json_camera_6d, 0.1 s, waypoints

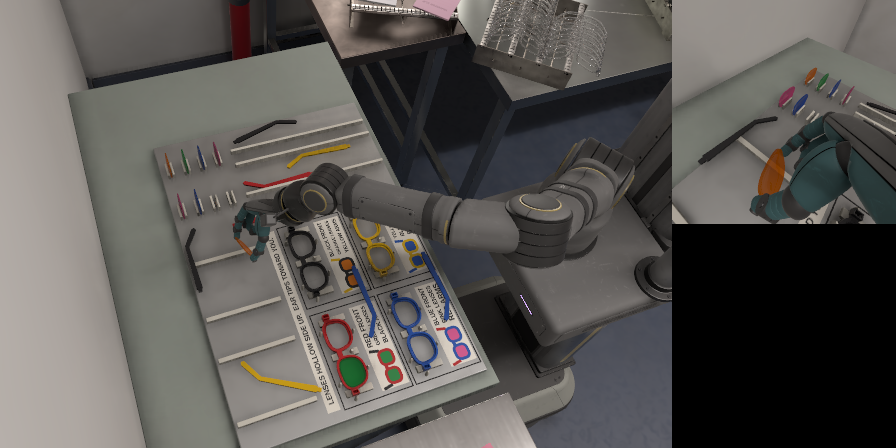R -157 35 1135, -39 80 45, -56 -59 58, 32, tips 13 8 104, 13 69 106, 5 37 61. Base. Camera 1088, 9 -52 -85
{"arm": {"position": [-0.157, 0.035, 1.135], "rotation": [-0.735, 0.027, -0.677, -0.557, -0.593, 0.581], "gripper": 0.032, "thumb": [0.013, 0.008, 0.104], "index": [0.013, 0.069, 0.106], "middle": [0.005, 0.037, 0.061]}, "base": [0.000, 0.000, 0.000]}

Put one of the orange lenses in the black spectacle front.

{"arm": {"position": [-0.069, 0.058, 1.124], "rotation": [-0.889, 0.256, -0.380, -0.440, -0.706, 0.554], "gripper": 0.030, "thumb": [0.013, 0.009, 0.104], "index": [0.013, 0.067, 0.105], "middle": [0.005, 0.037, 0.061]}, "base": [0.000, 0.000, 0.000]}
